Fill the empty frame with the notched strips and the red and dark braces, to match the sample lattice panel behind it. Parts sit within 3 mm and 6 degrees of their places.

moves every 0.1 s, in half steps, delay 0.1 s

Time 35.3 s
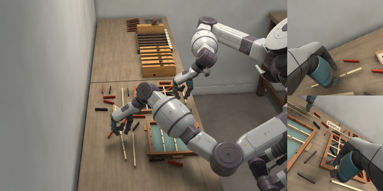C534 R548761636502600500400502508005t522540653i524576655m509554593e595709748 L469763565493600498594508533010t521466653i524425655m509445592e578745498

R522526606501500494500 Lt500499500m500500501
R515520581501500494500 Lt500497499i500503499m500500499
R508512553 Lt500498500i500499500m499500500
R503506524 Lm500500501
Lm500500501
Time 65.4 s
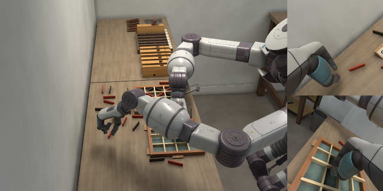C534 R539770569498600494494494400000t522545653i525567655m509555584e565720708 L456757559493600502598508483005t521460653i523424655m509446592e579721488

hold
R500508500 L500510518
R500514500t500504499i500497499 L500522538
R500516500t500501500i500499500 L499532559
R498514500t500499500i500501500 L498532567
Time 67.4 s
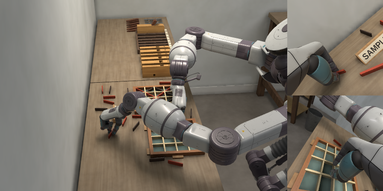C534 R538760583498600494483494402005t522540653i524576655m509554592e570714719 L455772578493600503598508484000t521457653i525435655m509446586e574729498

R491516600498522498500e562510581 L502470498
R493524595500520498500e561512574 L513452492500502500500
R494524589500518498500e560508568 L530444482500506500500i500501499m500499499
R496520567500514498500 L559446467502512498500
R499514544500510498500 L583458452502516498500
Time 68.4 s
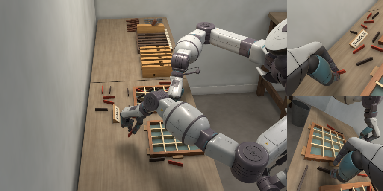C534 R536766611498600492463492408005t522540653i524576655m508554593e590718744 L484758562494600505594508466000t521457653i525436655m509445583e592724472

L606518443504522496500e589510419
L602526442504520496500e592508425
L595526447504518496500e587506436
L574522459502514496500t502493498
L549514474502510496500
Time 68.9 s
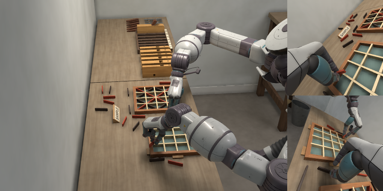C534 R536766611498600493463492408005t522540653i524576655m508554593e590717744 L509763548496600508587508451000t521457653i525436655m509445583e614727453

L523510487
hold
L500502500
hold
hold
L496504502506500495500
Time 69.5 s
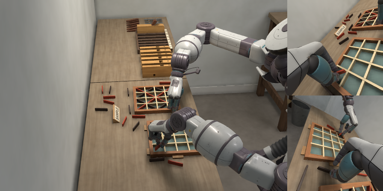C534 R536766611498600493463492408005t522540653i524576655m508554593e590717744 L514764546498600509585507448000t522457653i525436655m509445583e620727449

L493508505511500491500
L492512503513502488500
L496514498507504493500
L498510496500504502500
L500506496493504509500
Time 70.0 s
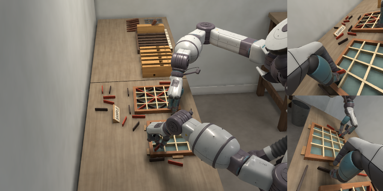C534 R536766611498600493463493408005t522540653i524576655m508554593e590717744 L513767546504599515585505448000t522457653i525436655m509445583e619729450

L500502498491498509500
L500502502491492507500
L498504504493488505500
L498504504494488505500
L500508504496496502500
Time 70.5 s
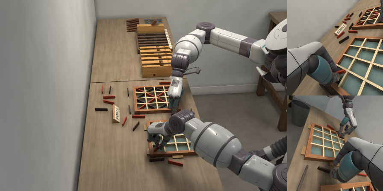C534 R536766611498600493463492408005t522540653i524576655m508554593e590717744 L512768546498600509586507450000t521457653i525436655m509445583e619729450

L504510502496506502500
L504510502
hold
hold
hold
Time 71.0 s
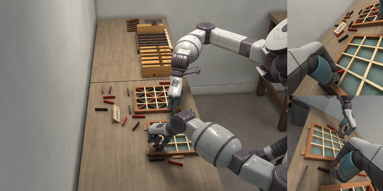C534 R536766611498600493463492408005t522540653i524576655m508554593e590717744 L513769547496600507586507450000t522457653i525436655m509445583e619730450

R512512497 L500504500e502494498
R522524495t500501500i501497500 L500508500t501495499
R524534495t500504500i501494500 L502508500t500498500i500500501
R518534496t500504500 L502508500t500501500
R510528497t500504500i501494500 Li500499500
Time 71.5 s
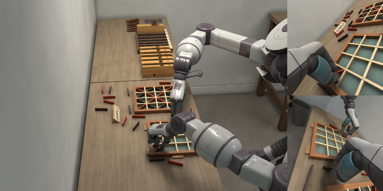C534 R540771610498600493463493408001t522542653i524572655m508554593e590719744 L513770547496600507586507450000t521457653i525434655m509445583e619729450

R504520498t500504500i501494500
Rt499504500i500495500 Lt501502500i500499500
Rt500501500i500497499 Lt500504500i499498501
Rt500504499i501494498m500500498 Lt501509500i499493501m500500503
Rm500499496 L500498500t501511500i499490500m500501506
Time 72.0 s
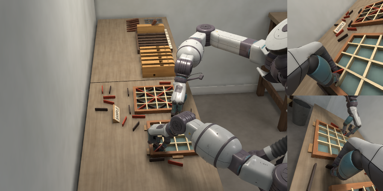C534 R540774610498600493463493408000t521544654i525566655m508554593e590721744 L513771547496600507586507450000t521458653i524432656m509445583e619729450

Ri500497498 L500486500t500512501i499493499m500500507
R500504502t500505498i500498499m500500496 L502470502t501512501m500500506
Rm500500496 L501456506500502500500t502511502m500500503
R500502502 L496448515500506500500m500500502
R500488502m500500497 L484450536500516500500t501501501
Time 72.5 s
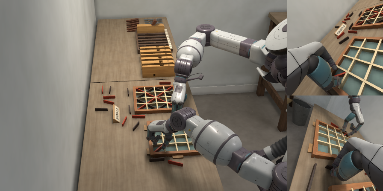C534 R540774609498600493463493408000t521543653i525565655m508554586e590721744 L513765547496600507586507449016t522471653i524424655m509446592e619728450

R500470500 L472458558500524500500t499494500e448486534
R503452488500504500500i500499499m500501498e491472493 L465478577500532500500t499492500e433492548
R509444473500512498500e482464482 L461490583500536502500t499493500
R520448447500522498500 L462500587500536502500t500495500
R528458426500532498500 L462500587500536502500t500496500
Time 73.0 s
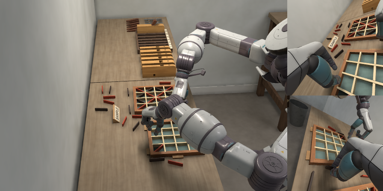C534 R542765606499600493458493410000t521542653i525564655m508555583e589717743 L505757564497600507570507429009t521464654i524424655m509445593e605726459

R534484412500538496500 L464502587500536500500t500497500
R534506408498540496500e434494419 L462502587500538502500t500497500
R532522410498540496500e434502413 L462502587500536502500
R531524416496538498500e439504410 L462504589500536502500
R525520435498528498500e451510427 L462508589500536502500
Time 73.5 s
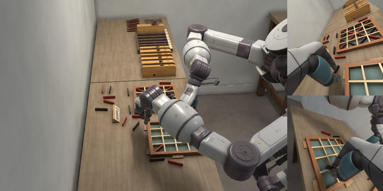C534 R550764584500600493430494428000t521542653i525564655m508555583e575713726 L496758586499600508544507411005t522460654i524424655m509445593e587729479

R517512458498518498500e468508449 L462516587500536502500e441508599
R508508481 L463524585500536502500e447510601
R501500494498504502500 L465520581500532502500e455504598
L477522561500524502500e467508578
R502502502500500500500 L484514540500516502500
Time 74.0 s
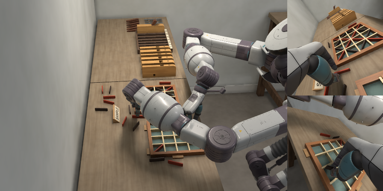C534 R553766577499600491422494437000t521542653i525564655m508555583e567714714 L487763607501600508515508401005t522460654i524424655m509445593e572731504

Rt502507498i500500499 L492502517500508502500
hold
hold
hold
hold
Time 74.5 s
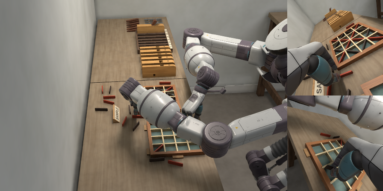C534 R553766577499600491422494437000t522543653i525564655m508555583e568714714 L485764610501600508509508401005t522460654i524424655m509445593e569731511

R498506496497502494500
R497512494495504489500
R496516496495504489500
R494512501495504494500
R496508500500506502500
R498506502507504507500 L500500500
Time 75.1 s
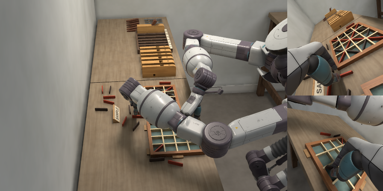C534 R552768576505599488420497439000t522543653i525564655m508555583e568717715 L485764610501600508510508401005t522460654i524424655m509445593e569731511

R500506500509498509500
R502504500507492509500
R504502502505488507500
R504502502505488506500
R504506500504496504500
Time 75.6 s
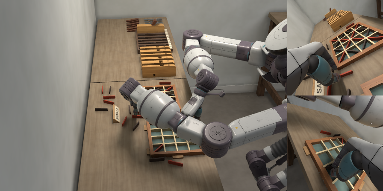C534 R552770576499600493423495437000t522543653i525564655m508555583e567716713 L485764610501600508510508401005t522460654i524424655m509445593e569731511

R502510496502506502500
R502510496
hold
hold
hold
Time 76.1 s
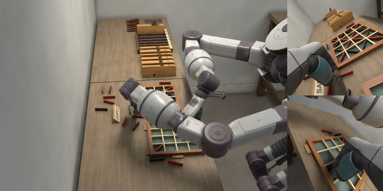C534 R552771576497600495422495437000t522543653i525564655m508555583e566717711 L485764610501600508510508401005t522460654i524424655m509445593e569731511

R500504500
R500510500t501505499
R500512500t500502500
R500508500t500499500i500501500
Re500494498
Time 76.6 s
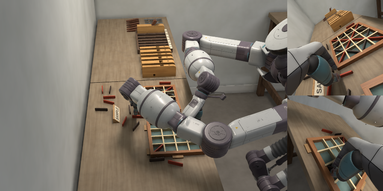C534 R552773576497600495422495437000t521542653i525564655m508555583e566718711 L485764610501600508510508401005t522460654i524424655m509445593e569731511

R502504500t501499500i500502501
Rt501498500
Rt501496500i499505501
Rt501491500i498513502m500500503
R502500500t501488500i498515499m500500506
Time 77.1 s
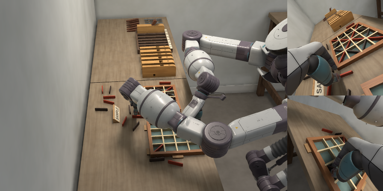C534 R552773576497600495422495437000t521542653i525566655m508555583e566717711 L485764610501600508510508401005t522460654i524424655m509445593e569731511

R502486500t501487501i498514499m500500507
R502470502t501486502m500500506
R500456504500502502500t502487502m500500503
R493450513i500502500m500500502
R474450535500508500500t501496501i500497500e517468528
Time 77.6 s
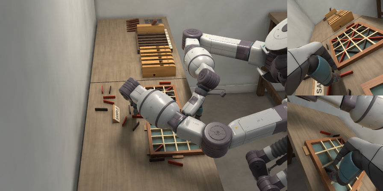C534 R552767577496600495422494438018t522529653i523580655m508554592e566715711 L485764610501600508510508401005t522460654i524424655m509445593e569731511

R454458558500512500500t499506500i500496500e527474545
R440476575500516500500t499509500e537484560
R433492582500516500500t499509499i500498500
R429498585500518500500
R431502586500518500500t500504500
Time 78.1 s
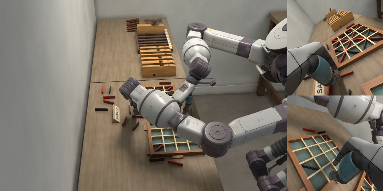C534 R539760593496600496415494447010t521535653i524576655m508554593e573710723 L485763610500600508510508401005t522460654i524424655m509445593e569731511

R429500587500518502500t500503500e540500554
R429500587500518502500t500503500
R431498584500518502500
R431498584500518502500
R431500586500518502500t500501500e532500533
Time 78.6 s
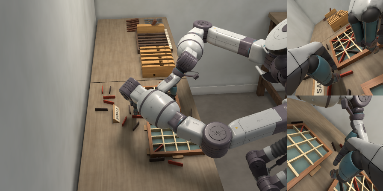C534 R521760615495600496408494461006t521539653i524576655m508554593e583712736 L485764610500600508510508401005t522460654i524424655m509445593e569732511

R431500586500518502500
R431500586500518502500
R431502586500518500500
R429500585500518500500e520500520
R429498585500518502500e516498514
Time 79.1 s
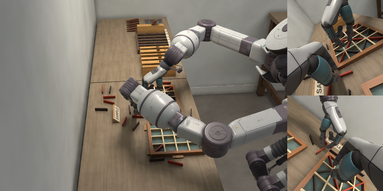C534 R504760637494600497403494476005t522540653i524576655m508554593e591713744 L485764610500600508510508401005t522460654i524424655m509445593e569731511

R431498584502520502500e514496513
R431504586502520502500e511504511
R431508586500518502500e507504505
R431518586500518502500e507510507
R433522582500518502500e502508502
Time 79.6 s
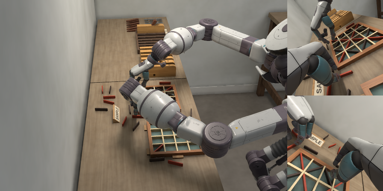C534 R486761658493600498401493492005t522540653i524576655m508554593e594713747 L485764610500600508510508401005t522460654i524424655m509445593e569732511

R438528576502516502500e498512498
R450518558502512502500e498508498
R468514538500508502500e498506498
R486504518
hold
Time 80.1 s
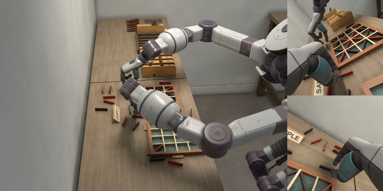C534 R473766674493600499400493503005t522540653i524576655m508554593e593715747 L485764610501600508510508401005t522460654i524424655m509445593e569732511

R502502500
hold
hold
hold
L512512499
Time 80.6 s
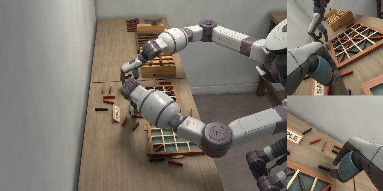C534 R473766674492600499400492503005t522540653i524576655m508554593e594715747 L485764610501600508510508401005t522460654i524424655m509445593e569732511

L522524499t500497500i501502500
L524534499t500494500i501506500
L518534498t500494500
L510530499t499494500i500506500
L504520500t499494500i500506500
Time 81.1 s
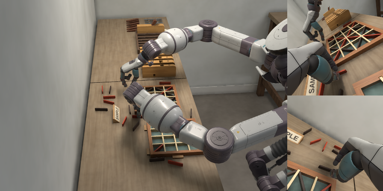C534 R473766674492600499400492503005t522540653i524576655m508554593e594715747 L489770610500600508510508401000t522454654i524429655m509445593e571735507

L502510502t500498499i500504500
Lt501495498i501505498m500500499
L500502500i501505497m500501496
Lt502494498
Lm500500496
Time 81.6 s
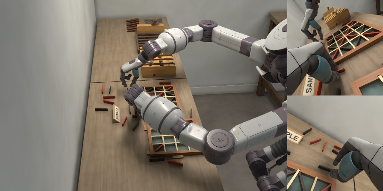C534 R473766674492600499400492503005t522540653i524576655m508554593e594715747 L490772610500600508510508401000t521452653i524430655m509446590e572737507

Lm500500496
hold
L500498500t501496499m500500496
L500484500
L500466500500498500500e498476496
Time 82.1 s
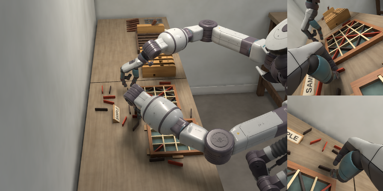C534 R473766674492600499400492503005t522540653i524576655m508554593e594715747 L490772610501600508510508401000t521452653i524430655m509446584e572737507

L507450491500494500500
L516444478500488500500
L531448456500478498500
L543456439500468498500
L552474428502462498500e554482395
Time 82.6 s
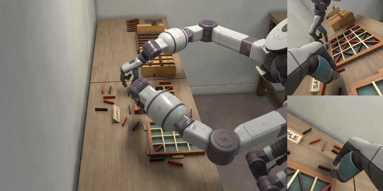C534 R473766674492600499400492503005t522540653i524576655m508554593e594715747 L494760605500600507521507402000t521452653i524430655m509446583e574731500

L556490425502462498500e562484394
L558500425502462496500
L556500425502460496500
L556502425502460498500
L556504425502460498500
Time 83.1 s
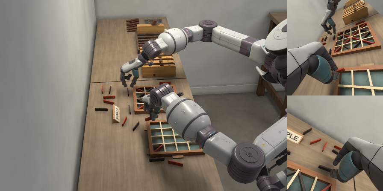C534 R473766674492600499400492503005t522540653i524576655m508554593e594715747 L508757586499600508553508416000t521452653i524430655m509446583e590728475

L556510425502460496500e576488425
L556516425502460496500
L554522429502462498500
L551526434502466498500
L538522449500474498500
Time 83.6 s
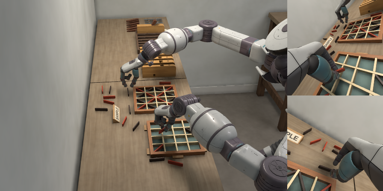C534 R473766674492600499400492503005t522540653i524576655m508554593e594715747 L522761567497599510579508439000t521452653i524430655m509446583e610726456

L524514467500482498500
L512508484
hold
hold
hold
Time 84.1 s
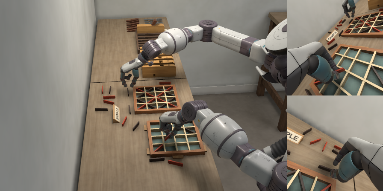C534 R473766674492600499400492503005t522540653i524576655m508554593e594715747 L527764561497599510585508448000t521452653i524430655m509446583e619727450

L500506502502500498500
L502514502504502496500
L500518498505504493500
L498516496504504496500
L497510494498504500500
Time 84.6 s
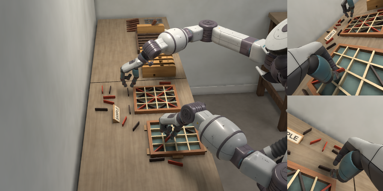C534 R473766674492600499400492503005t522540653i524576655m508554593e594715747 L527766561500599512584506447000t521452653i524430655m509446583e619728450

L500506496493504507500
L500504500491500509500
L498504502491492507500e494492503
L498504504493488505500
L498504504494488505500
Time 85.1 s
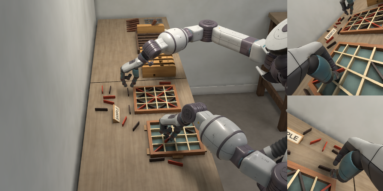C534 R473766674492600499400492503005t522540653i524576655m508554593e594715747 L526768561495600506585507448000t522452653i524430655m509446583e618728450

L502508504496496504500
L504510502496506502500
hold
L500504500
hold
